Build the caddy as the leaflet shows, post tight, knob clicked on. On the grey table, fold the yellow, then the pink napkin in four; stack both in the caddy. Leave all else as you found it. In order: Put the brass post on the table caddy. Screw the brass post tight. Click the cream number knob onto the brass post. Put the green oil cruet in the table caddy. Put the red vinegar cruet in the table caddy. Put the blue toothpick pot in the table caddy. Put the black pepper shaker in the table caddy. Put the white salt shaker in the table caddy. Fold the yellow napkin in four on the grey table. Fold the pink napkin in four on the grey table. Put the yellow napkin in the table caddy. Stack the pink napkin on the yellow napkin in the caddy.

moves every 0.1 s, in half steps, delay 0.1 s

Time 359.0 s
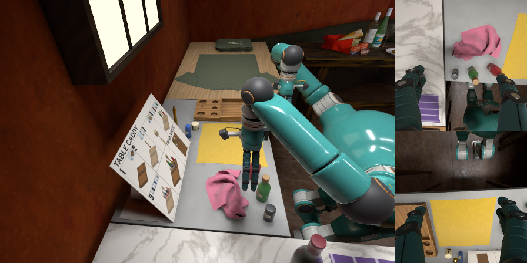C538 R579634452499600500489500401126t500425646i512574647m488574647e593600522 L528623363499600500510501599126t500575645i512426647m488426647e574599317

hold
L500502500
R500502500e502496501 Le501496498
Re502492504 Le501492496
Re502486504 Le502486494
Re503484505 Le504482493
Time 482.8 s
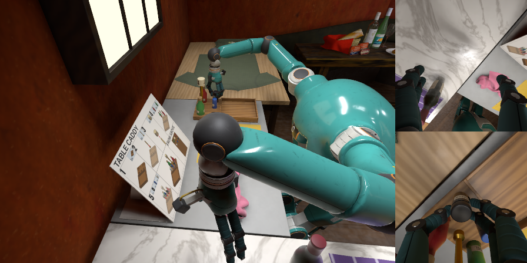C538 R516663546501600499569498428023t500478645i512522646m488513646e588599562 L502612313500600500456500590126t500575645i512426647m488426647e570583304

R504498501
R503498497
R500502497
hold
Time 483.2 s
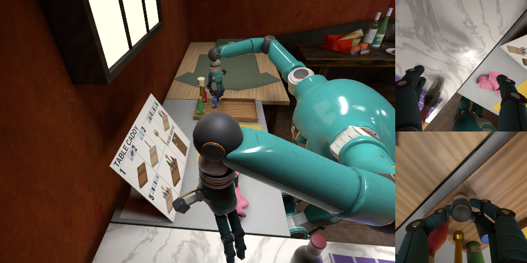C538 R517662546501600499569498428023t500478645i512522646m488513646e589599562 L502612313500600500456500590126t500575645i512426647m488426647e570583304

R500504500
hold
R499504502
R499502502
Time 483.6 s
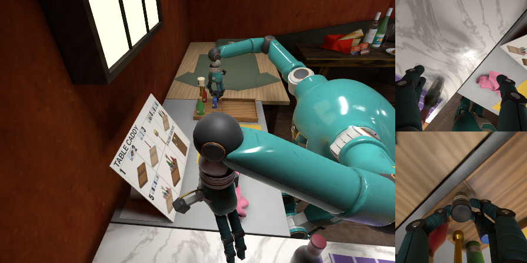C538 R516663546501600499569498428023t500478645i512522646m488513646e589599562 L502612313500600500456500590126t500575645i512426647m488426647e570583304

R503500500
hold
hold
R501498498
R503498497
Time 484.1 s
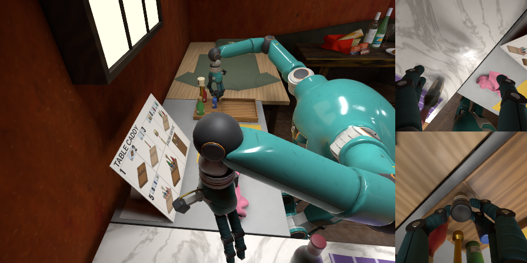C538 R517662546501600499569498428023t500478645i512522646m488513646e589599562 L502612313500600500456500590126t500575645i512426647m488426647e570583304

R501500498
R500502500
R500504500
R500504500
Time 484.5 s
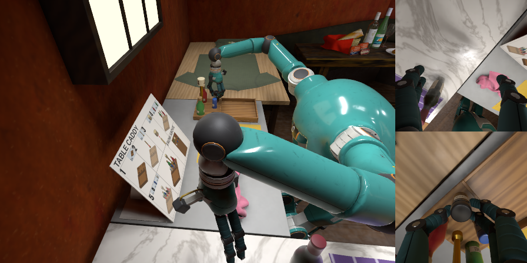C538 R517663545501600499569498428023t500478645i512522646m488513646e589599562 L502612313500600500456500590126t500575645i512426647m488426647e570583304

hold
R499504502
R500502500
R501500498
R500500497
R500498497
R500498497
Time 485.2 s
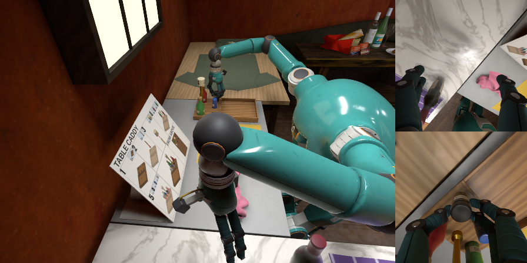C538 R517663545501600499569498428023t500478645i512522646m488513646e589599562 L502612313500600500456500590126t500575645i512426647m488426647e570583304

R500500497
R500502497
R498504499
R500504500
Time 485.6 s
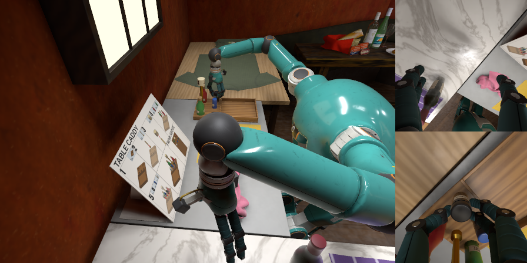C538 R517662544501600499569498428023t500478645i512522646m488513646e589599562 L502612313500600500456500590126t500575645i512426647m488426647e570583304

hold
R500502503
R502500501
R500500500
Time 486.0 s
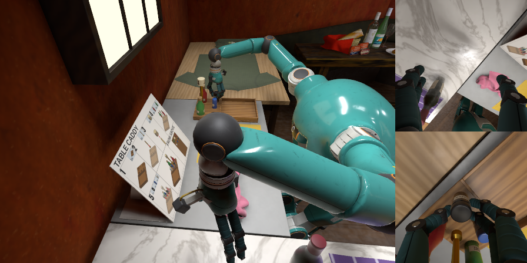C538 R517663544501600499569498428023t500478645i512522646m488513646e589599562 L502612313500600500456500590126t500575645i512426647m488426647e570583304

R498500499
R496498499
R496498499
R498500499
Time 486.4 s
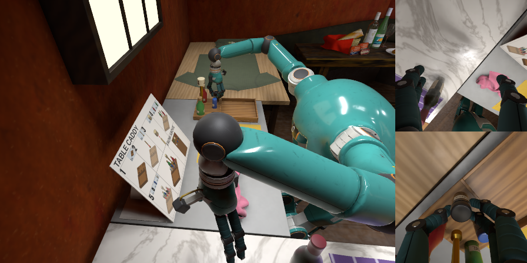C538 R516662544501600499569498428023t500478645i512522646m488513646e588599562 L502612313500600500456500590126t500575645i512426647m488426647e570583304

R501502498
R501504498
R500504500
R502504501
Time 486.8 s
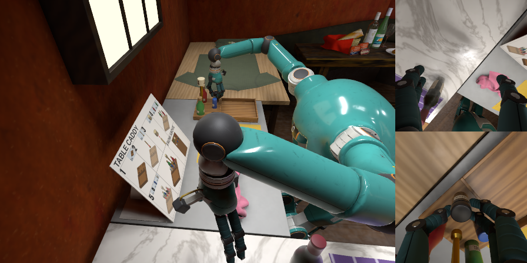C538 R516663544501600499569498428023t500478645i512522646m488513646e588599562 L502612313500600500456500590126t500575645i512426647m488426647e570583304

hold
R500500503
R500500500
hold
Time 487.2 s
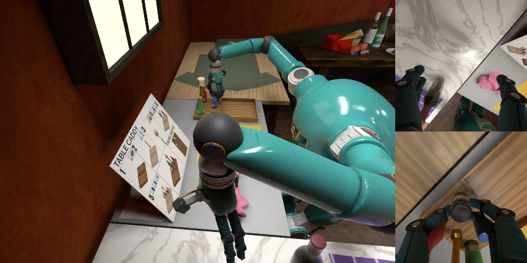C538 R516663544501600499569498428023t500478645i512522646m488513646e588599562 L502612313500600500456500590126t500575645i512426647m488426647e570583304

R498502499
R500504500
R500504500
hold
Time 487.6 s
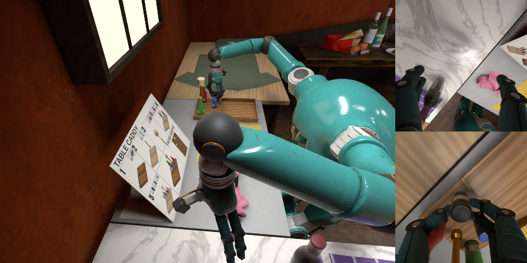C538 R516663544501600499569498428023t500478645i512522646m488513646e588600562 L502612313500600500456500590126t500575645i512426647m488426647e570583304

R500504500
hold
hold
hold
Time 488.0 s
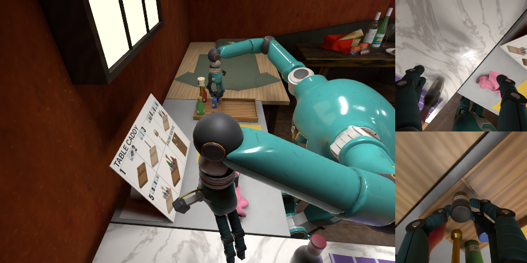C538 R516663544501600499569498428023t500478645i512522646m488513646e588600562 L502612313500600500456500590126t500575645i512426647m488426647e570583304

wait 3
R500502500500500497500
hold
R500502500500500500500
hold
hold
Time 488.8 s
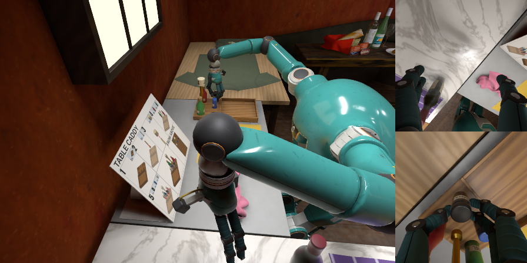C538 R516663544502600499569498428023t500478645i512522646m488513646e587600562 L502612313500600500456500590126t500575645i512426647m488426647e570583304

hold
R500498500499500502500
R498496499496500505500
R494498498495500506500
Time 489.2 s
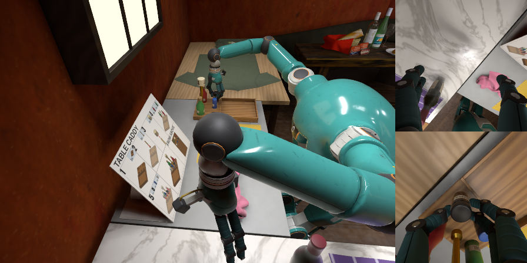C538 R516662544501600498569498428023t500478645i512522646m488513646e588600562 L502612313500600500456500590126t500575645i512426647m488426647e570583304

R496500499495500506500
R498506499
R498510499
R498512499
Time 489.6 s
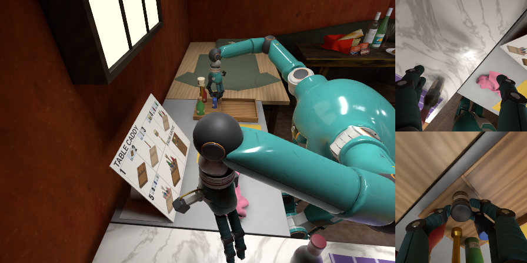C538 R515663543498600495569498428023t500478645i512522646m488513646e589599562 L502612313500600500456500590126t500575645i512426647m488426647e570583304

R500510500
hold
R500502500
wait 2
R500504500t500509498i500492498m500494498
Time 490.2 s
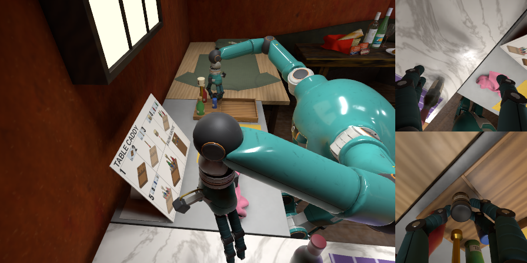C538 R515665543498600495569498428023t500478645i512522646m488513646e589600562 L502612313500600500456500590126t500575645i512426647m488426647e570583304

R500508500t500503499i500497499m500498499
Rt500499500i500501500m500501500
Rt500498500i500502500m500502500
Rt500497500i500503500m500503500
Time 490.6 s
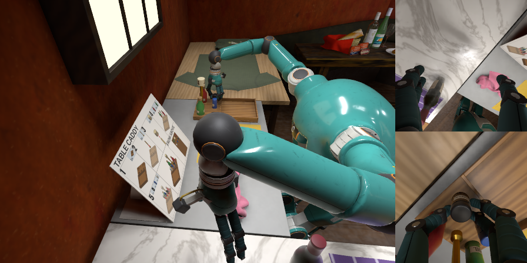C538 R515666543498600495569498428025t500477645i512523646m488514646e589600562 L502612313500600500456500590126t500575645i512426647m488426647e570583304

Rt500496500i500504500m500504500
Rt500493500i500507500m500516500
Rt500496500i500504500m500516500
Rm500510500
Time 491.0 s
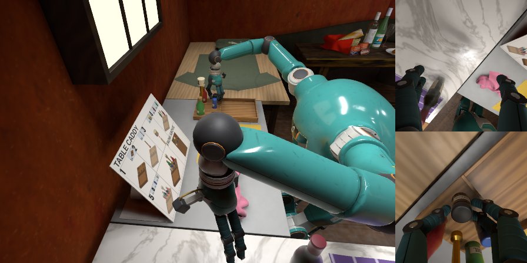C538 R515666543498600495569498428035t500472645i512527647m488521647e589600562 L502612313500600500456500590126t500575645i512426647m488426647e570583304

Rm500503500
R500500500m500499500
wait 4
R500496500
R500480500
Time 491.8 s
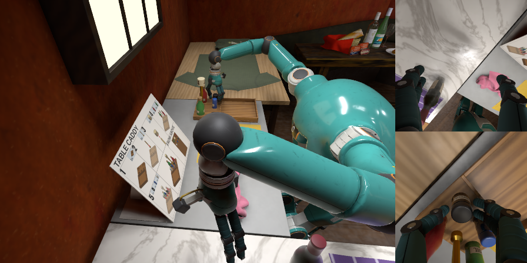C538 R515666543498600495569498428043t500470645i512529647m488530647e589600562 L502612313500600500456500590126t500575645i512426647m488426647e570583304

R500460497t500497500i500503500m500503500
R501440480500502500500
R504430459t500497500
R505430433501504498500
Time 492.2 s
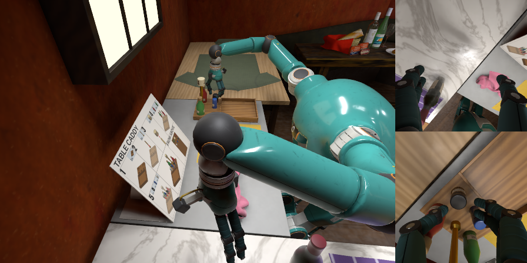C538 R515656541498600495568498427047t500467645i512532647m488532647e589599562 L502612313500600500456500590126t500575645i512426647m488426647e570583304

R508436414501508498500
R503442408501508498500
R496450404503508497500
R479468402503508497500e427496468
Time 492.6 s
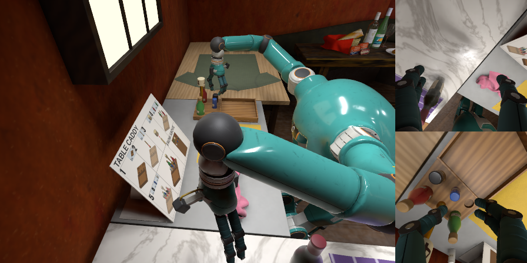C538 R516641519498600497564499423048t500467645i512532647m488532647e579598559 L502612313500600500456500590126t500575645i512426647m488426647e570583304

R463486402501508498500
R449496403501508498500
R439500405501508498500
R435500407501508498500
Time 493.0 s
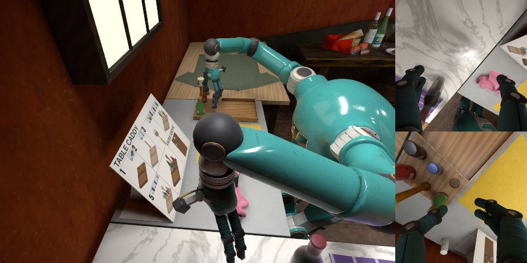C538 R507639501499600499560499420049t500467645i512532647m488532647e565598551 L502612313500600500456500590126t500575645i512426647m488426647e570583304

R437502408501508498500
R444508409500506500500
R451516413e442500426
R467518429502502501500
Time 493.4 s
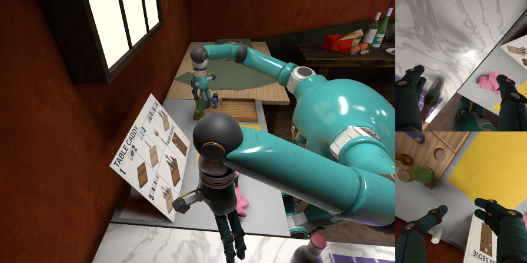C538 R494641481501600499556499417049t500466645i512532647m488532647e547600535 L502612313500600500456500590126t500575645i512426647m488426647e570583304

R481514449
R491508474499500502500
hold
hold
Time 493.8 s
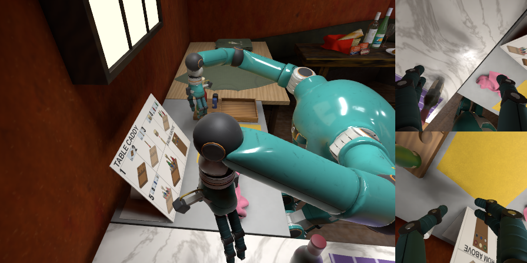C538 R490643472500600500555500417049t500466645i512532647m488532647e540600525 L502612313500600500456500590126t500575645i512426647m488426647e569583304

hold
B501500500
B510499501
B525498501
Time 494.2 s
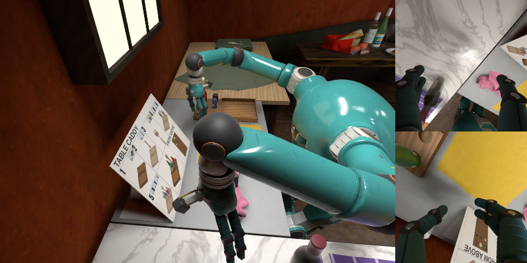C538 R490643472500600500555500417049t500466645i512532647m488532647e540600526 L502612313500600500456500590126t500575645i512426647m488426647e569583304

B538497502
B544497502
B540498502
B527498501
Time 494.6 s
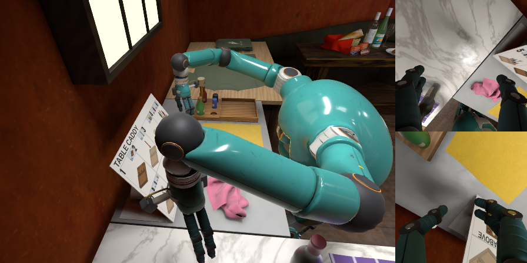C538 R473644473500600500556500417049t500466645i512532647m488532647e526600527 L486613314500600500455500589126t500575645i512426647m488426647e556584305

hold
hold
hold
hold
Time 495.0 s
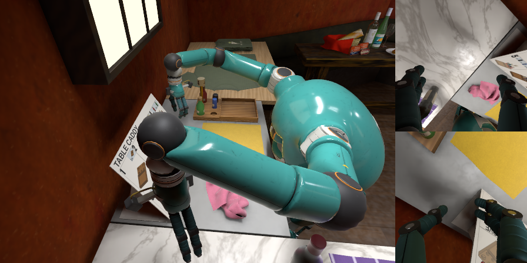C538 R469643473500600500556500417049t500466645i512532647m488532647e518600527 L482612315500600500455500589126t500575645i512426647m488426647e549583306

hold
hold
hold
hold
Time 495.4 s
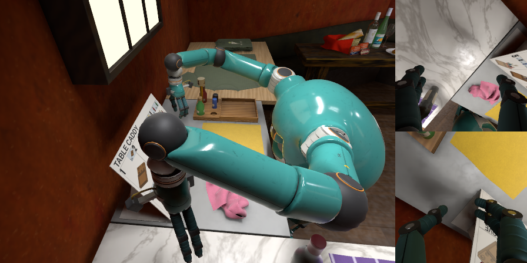C538 R469643473500600500556500417049t500466645i512532647m488532647e519600527 L482612315500600500455500589126t500575645i512426647m488426647e550583306

hold
R487500515
R475500532
R460500552
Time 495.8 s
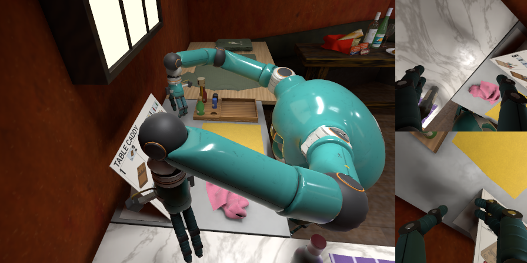C538 R467643476500600500556500417049t500466645i512532647m488532647e519600527 L482612314500600500455500589126t500575645i512426647m488426647e549583306

R445502563
R430506553
R423514528
R425530495
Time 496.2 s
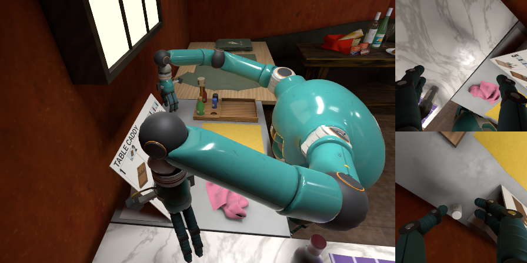C538 R455644487501600499556499417049t500466645i512532647m488532647e518602526 L482612315500600500455500589126t500575645i512426647m488426647e549583306

R433546471
R448544468
R464532477
R482516487
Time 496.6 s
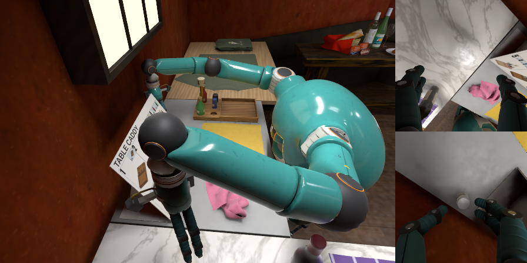C538 R442652483501600500556499417049t500466645i512532647m488532647e511606511 L482613314500600500455500589126t500575645i512426647m488426647e549583306

hold
hold
hold
R501516498t500503500i500497500m500497500
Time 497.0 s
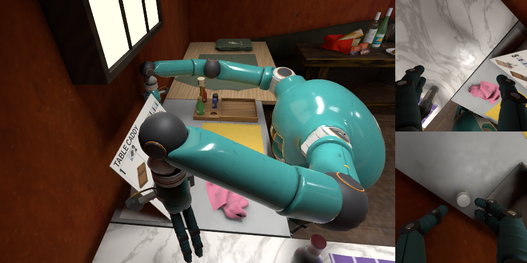C538 R440653482500600500556500417049t500466645i512532647m488532647e510607507 L482612315500600500455500589126t500575645i512426647m488426647e549583306

R501532498t500504500
R503546500t500502500e502514513
R501550498t500504499i500497499m500496499e499520510
R501546498t500501500i500499500m500499500e499524507
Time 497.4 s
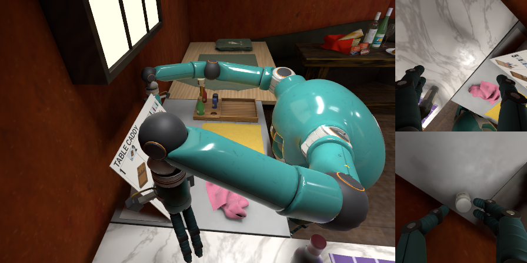C538 R441661482500600500556500417043t500469645i512530647m488530647e510609509 L482612315500600500455500589126t500575645i512426647m488426647e549583306

R502540501t500499500e500520506
R500516500i500501500m500501500
R500508500t500499500i500501500m500501500
hold
